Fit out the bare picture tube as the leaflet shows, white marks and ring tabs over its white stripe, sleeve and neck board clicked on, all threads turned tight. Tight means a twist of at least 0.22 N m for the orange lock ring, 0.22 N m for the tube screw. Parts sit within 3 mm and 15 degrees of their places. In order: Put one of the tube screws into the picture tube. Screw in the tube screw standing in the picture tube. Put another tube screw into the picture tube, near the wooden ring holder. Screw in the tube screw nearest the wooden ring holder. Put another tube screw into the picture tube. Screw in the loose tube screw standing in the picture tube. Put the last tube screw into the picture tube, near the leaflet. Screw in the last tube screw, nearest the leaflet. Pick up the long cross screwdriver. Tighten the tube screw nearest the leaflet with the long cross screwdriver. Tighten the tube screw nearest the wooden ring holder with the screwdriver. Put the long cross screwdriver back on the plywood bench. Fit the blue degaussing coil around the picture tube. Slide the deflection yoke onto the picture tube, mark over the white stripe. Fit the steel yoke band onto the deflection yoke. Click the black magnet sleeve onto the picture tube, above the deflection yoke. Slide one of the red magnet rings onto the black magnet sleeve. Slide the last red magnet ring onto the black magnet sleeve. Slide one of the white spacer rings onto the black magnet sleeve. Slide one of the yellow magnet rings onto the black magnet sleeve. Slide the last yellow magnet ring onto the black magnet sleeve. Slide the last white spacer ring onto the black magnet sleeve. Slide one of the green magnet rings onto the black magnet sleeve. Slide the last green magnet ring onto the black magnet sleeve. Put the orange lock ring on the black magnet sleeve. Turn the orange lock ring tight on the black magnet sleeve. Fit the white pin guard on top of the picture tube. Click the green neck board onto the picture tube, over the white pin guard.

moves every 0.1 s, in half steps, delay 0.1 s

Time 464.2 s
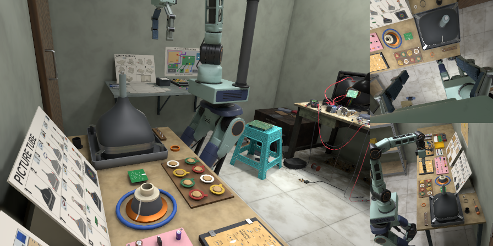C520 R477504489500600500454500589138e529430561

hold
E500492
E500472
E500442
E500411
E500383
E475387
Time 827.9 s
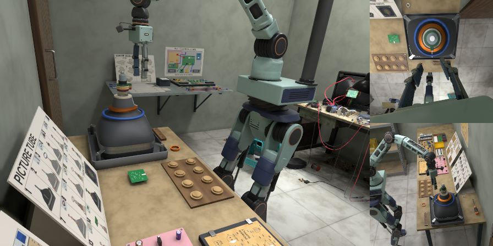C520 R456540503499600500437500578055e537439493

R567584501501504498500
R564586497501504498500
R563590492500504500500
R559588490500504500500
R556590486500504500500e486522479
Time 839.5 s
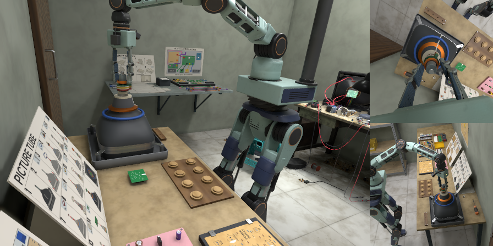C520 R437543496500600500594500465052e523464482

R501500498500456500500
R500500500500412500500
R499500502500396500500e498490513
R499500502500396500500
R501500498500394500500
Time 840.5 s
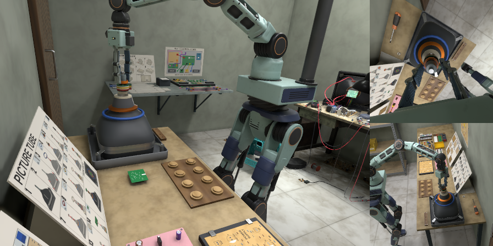C520 R437543496500600500528500596052e523459488

R500500500498396499500
R501498498498396499500e499492515
R500500500500396500500
R500500500500396500500
R500500500500398500500
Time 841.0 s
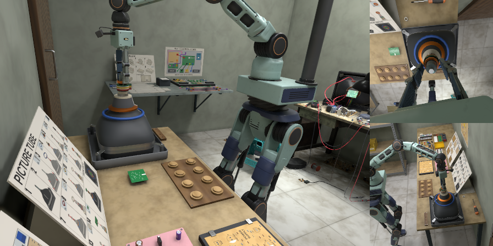C520 R437544496500600500434500576052e522456493

R500500500499396502500
R500500500500396500500
R500498500500396500500e497496514
R500500500498396499500
R500500500500394500500
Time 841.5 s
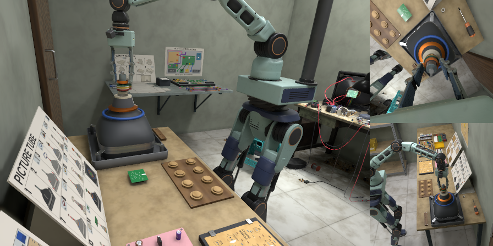C520 R437543496500600500401500486052e522453498

R500500500500394500500
R500500500500402500500
R497502501499442502500
R498504499
R498504499500498500500
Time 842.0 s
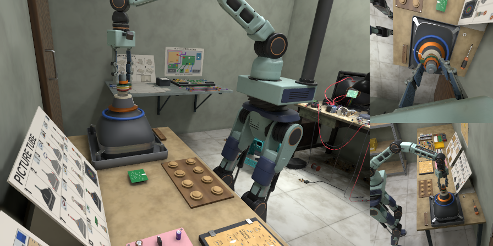C520 R436544496499600500438500421052e522452504

hold
hold
R502500501500500500490
hold
R500500500
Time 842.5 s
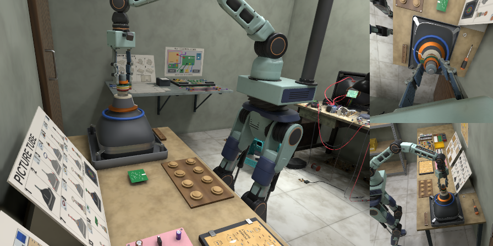C520 R436544496500600500439500421048e521452504

hold
R498500499500508500500
R500500500500548500500
R500500500500588500500e502506479
R500500500500606500500
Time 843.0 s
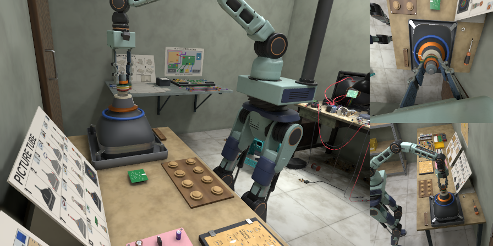C520 R436544496500600500421500438043e521452503

R498500499500610500500
R498500499500610500500
R498500499500610500500
R498500499502610501500e503510472
R498498499503610499500
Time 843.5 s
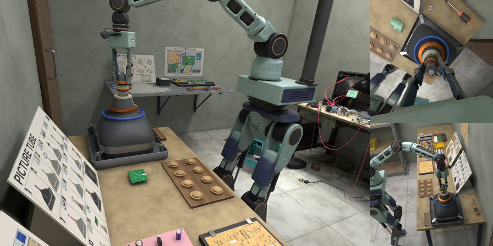C520 R436544496500600499407500537043e522454497

R498498499500610500500
R498498499500610500500
R498498499500608500500
R498498499502610501500e502512474
R500498500502610501500
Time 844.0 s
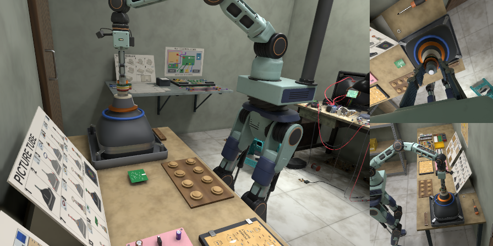C520 R436544496500600500486500599043e522457492

R500498500502608501500
R500500500500610500500
R500500500500610500500
R498498499500608500500e501518480
R498498499502610501500
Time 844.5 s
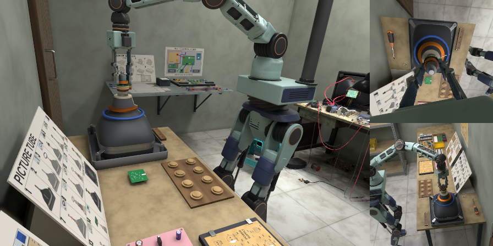C520 R436544496500600500579500562043e522460487

R498498499502608501500
R498498499500602500509
R498498499500564500500
hold
hold
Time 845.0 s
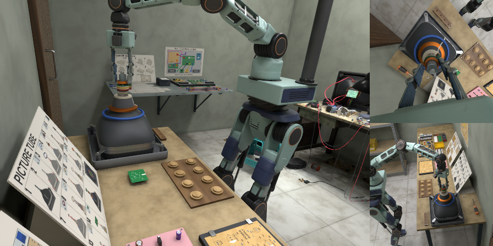C520 R436544496500600500599500486053e522464483

R502502501500500500500
hold
hold
hold
R499500502500454500500
R500500500500408500500e500492509
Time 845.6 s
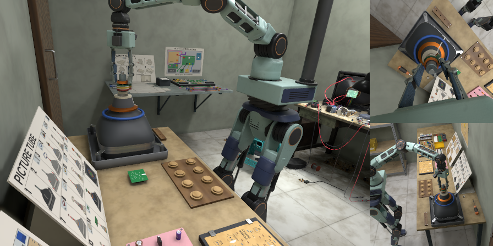C520 R436544496500600500599500486052e523464483

R500498500500392500500
R500500500500390500500
R499500502500392500500
R500500500500392500500e500488513
R501500498500392500500
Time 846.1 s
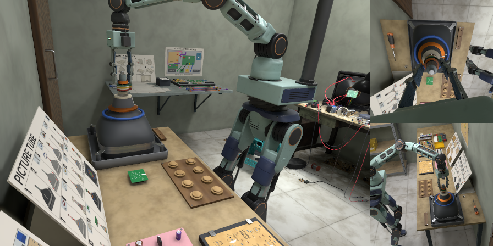C520 R436544496500600500567500574052e522460487

R500500500500392500500
R499500502498392499500
R500500500498392499500e499490515
R500498500500392500500
R501500498500392500500
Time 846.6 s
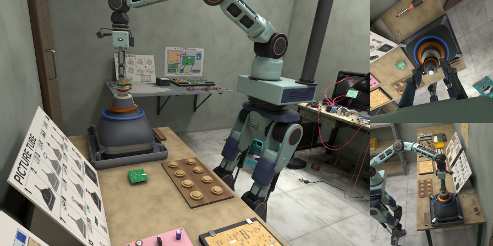C520 R436544496500600500470500595052e522457491

R500500500500394500500
R500500500498392499500
R500500500498392499500e500494518
R499500502499392502500
R501500498499392502500
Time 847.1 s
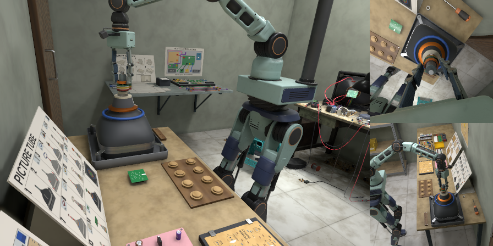C520 R436544496500600500403500523052e522455497

R502498501500400500500
R500500500500436500500
hold
hold
R500500500500500500490
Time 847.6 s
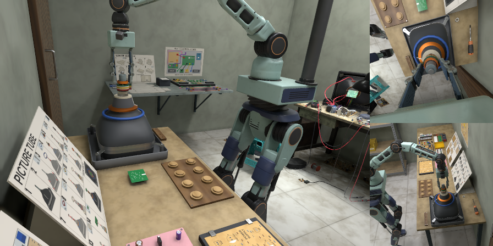C520 R436544496500600500411500455052e522453501

hold
hold
hold
R498500499500508500500
R498500499500548500500
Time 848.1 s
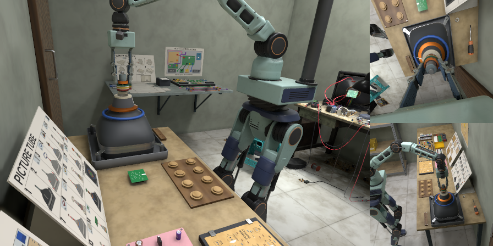C520 R436544496500600500411500455043e521453501

R500500500500588500500
R498500499500606500500e504508475
R498500499500610500500
R498500499502610501500
R498500499502608501500
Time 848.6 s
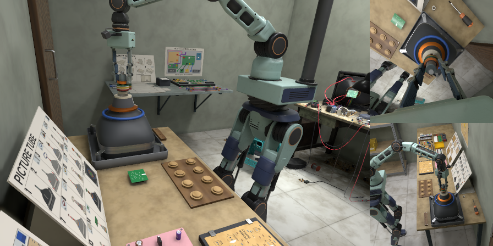C520 R436544496500600500405500530043e522454496

R498500499500610500500
R498500499500610500500e500514478
R498500499500608500500
R498500499502608501500
R498500499502608501500
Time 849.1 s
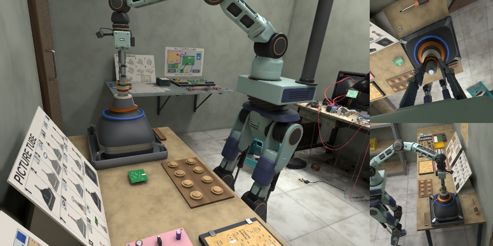C520 R437544496500600500478500598043e522457491

R498500499500610500500e501516480
R498498499500610500500
R498498499500608500500
R500498500500608500500
R500498500502610501500
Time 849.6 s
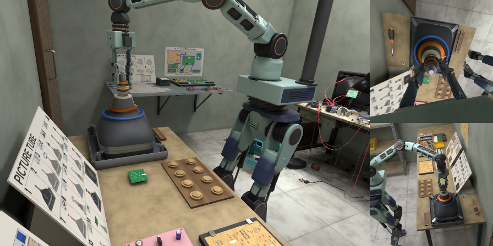C520 R436544496500600500574500568043e522461486

R498498499502610501500e499518479
R498498499500608500500
R498500499500610500500
R500500500500602500509
R500498500500562500500
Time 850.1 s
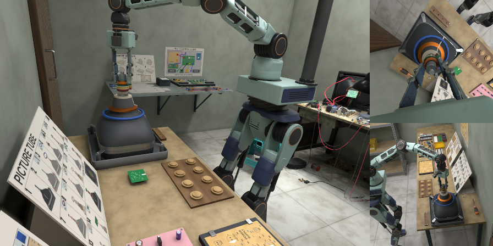C520 R436544496500600500595500470043e522465482

R499500502500522500500
hold
hold
hold
R501500498500454500500e500500500
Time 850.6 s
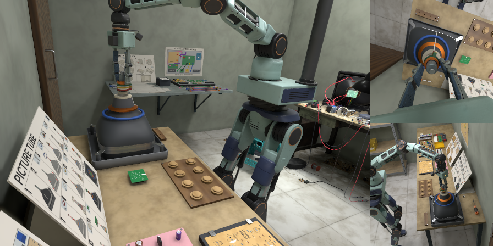C520 R436544496500600499583500444053e522466482

R500500500500412500500
R500500500500398500500
R502500501500396500500
R500500500500396500500
R500498500500398500500e501488512
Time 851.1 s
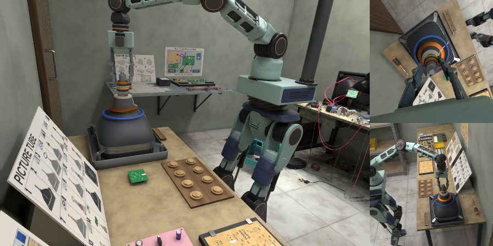C520 R436544496500600500597500524052e522463484

R500500500500398500500
R500500500500398500500
R499500502500396500500
R500500500498396499500e500490513
R500498500497396501500
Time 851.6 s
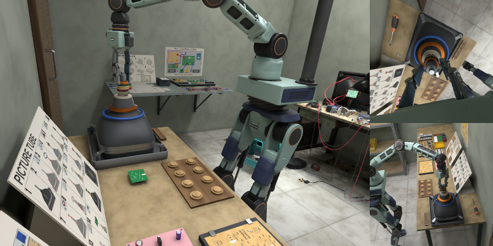C520 R436544496500600500534500594053e522459488

R501500498500398500500
R502500501500398500500
R498500499500398500500
R499500502500398500500e499494515
R500500500500398500500
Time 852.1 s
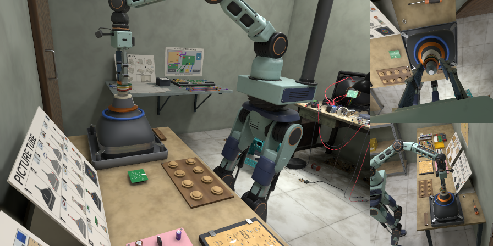C520 R436544496500600500440500580053e522456493

R500500500500398500500
R500498500498396499500
R500500500498398499500
R500500500499398502500e500492513
R502500501499398502500
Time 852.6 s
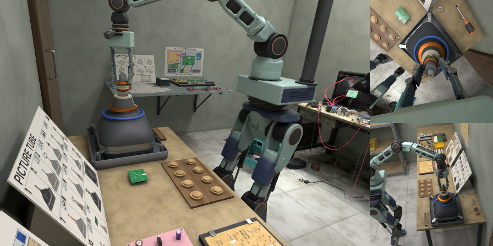C520 R436544496500600500400500494052e521454498

R501500498500406500500
R500500500500442500500
R500500500500480500500
hold
R499500502500500500490
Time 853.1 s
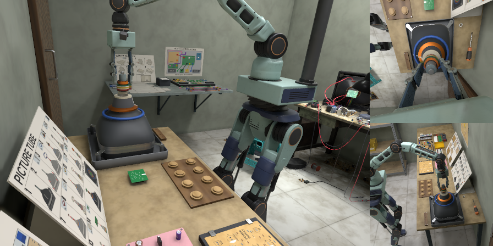C520 R436544496500600500419500442053e522453501

hold
R500500500
hold
R498500499500508500500
R500500500500548500500
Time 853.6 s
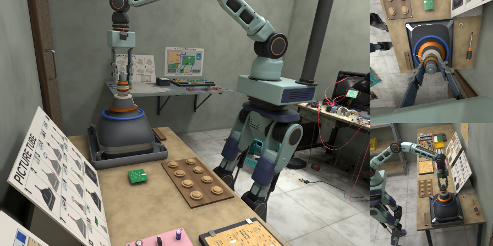C520 R436544496500600500418500442043e521453501

R500500500500588500500
R499500497500606500500
R499500497500610500500e503510472
R499500497500610500500
R498500499500608500500
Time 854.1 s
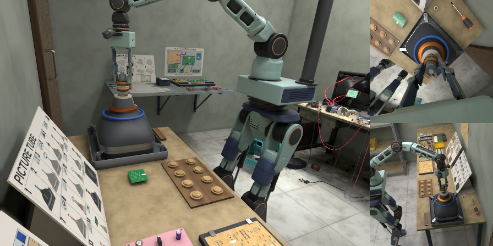C520 R437544496500600500403500525043e522454497

R498500499500608500500
R498500499503610499500
R498500499503610499500
R498500499500608500500e501512476
R498500499499610502500
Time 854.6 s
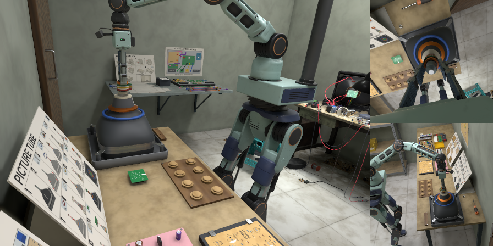C520 R437544496500600500473500596043e522457492

R498500499502610501500
R498500499502610501500
R498500499500610500500
R497500501500608500500e499518484
R498500499500608500500
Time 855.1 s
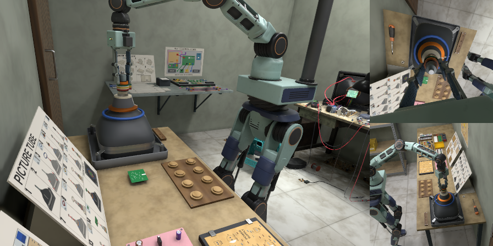C520 R436544496500600500570500571043e523460487

R498500499502608501500
R498500499500610500500
R498498499500608500500e499518484
R498498499500600500509
R498498499502564501500
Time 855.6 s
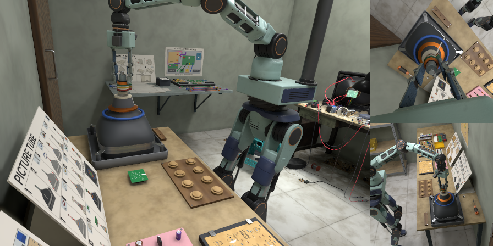C520 R436544496500600500597500476043e522464483

hold
R502502501
R502502501500500500500
hold
hold
R500500500500456500500
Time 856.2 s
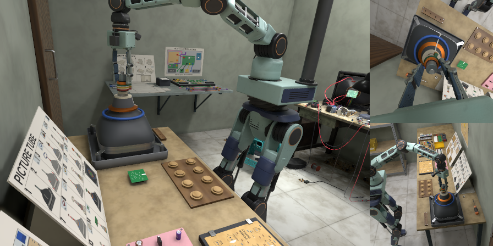C520 R436544496500600500591500459053e523465481

R500500500500414500500
R500500500500400500500
R499500502500398500500e499490511
R500498500500400500500
R500500500500398500500
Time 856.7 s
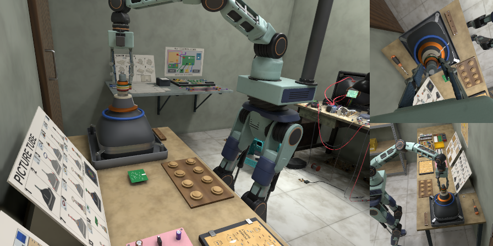C520 R436544496500600500596500528052e523463484

R500500500498398499500
R500500500500400500500
R500500500500398500500e499492511
R500498500500398500500
R500500500500400500500
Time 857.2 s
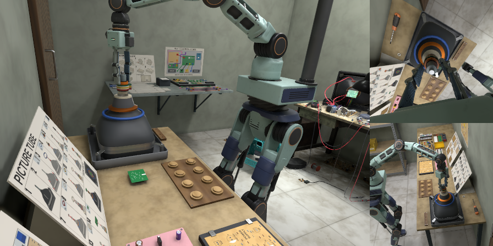C520 R436544496500600500530500595053e522459488

R500500500500398500500
R500500500500398500500
R500500500500398500500e499492515
R500500500498400499500
R500500500498398499500
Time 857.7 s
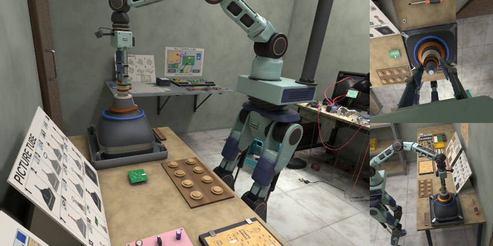C520 R436544496500600500439500579053e522456493

R499498502500400500500
R500500500500400500500
R500500500500398500500e500492513
R500500500499398502500
R500500500499400502500
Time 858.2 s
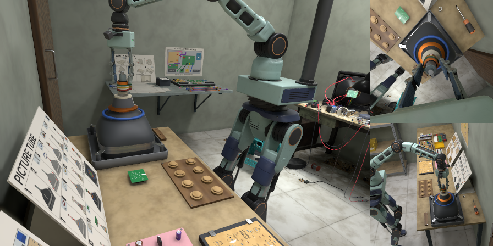C520 R436544496500600500400500494052e522454498

R500500500500406500500
R500500500500442500500
R501500498500480500500
hold
R500500500500500500490
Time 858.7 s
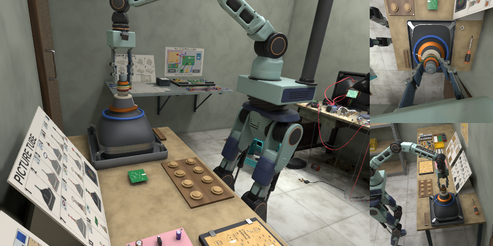C520 R436544496500600500424500435053e521452502

hold
hold
hold
R500500500500508500500
R500500500500542500500
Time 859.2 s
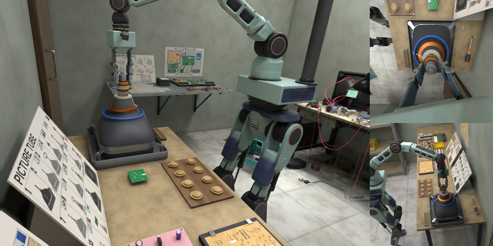C520 R436544496500600500424500435043e521452502

R500500500500578500500e501508480
R498500499500592500500
R498500499500594500500
R498500499500596500500
R498500499500596500500
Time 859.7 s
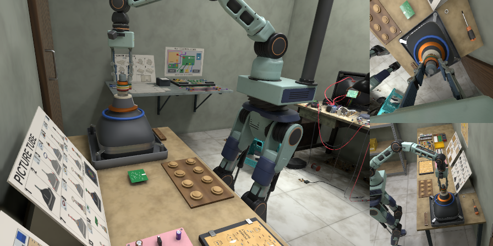C520 R436544496500600500400500497043e522454498

R498500499500596500500e501510476
R498500499502596501500
R498500499503596499500
R498500499500596500500
R498500499500596500500
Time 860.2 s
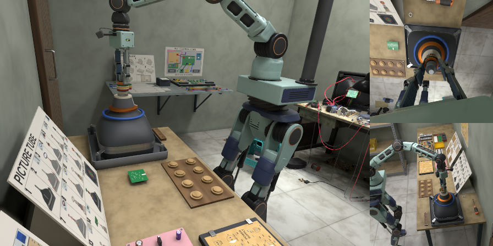C520 R437544496500600500437500577043e522456493

R498500499500596500500
R498500499502596501500
R498500499502596501500e502514479
R498500499500596500500
R498500499500590500500
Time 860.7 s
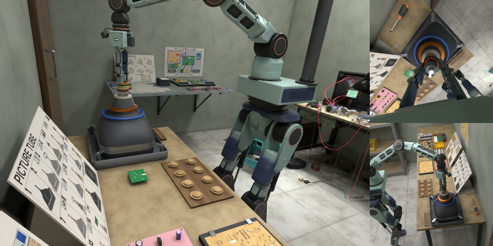C520 R436544496500600500523500597043e522459488

R498500499500556500500
R498500499502518501500
hold
hold
R500498500500498500494
